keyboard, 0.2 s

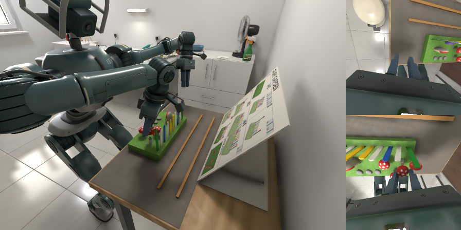R -84 333 435, -26 96 5, -18 0 -98, 29. L 63 303 759, -1 96 -27, -54 -23 -81, 24. Base. Camera 432, 0 54 84, 100 0 0

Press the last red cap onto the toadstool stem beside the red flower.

R> f9 x29
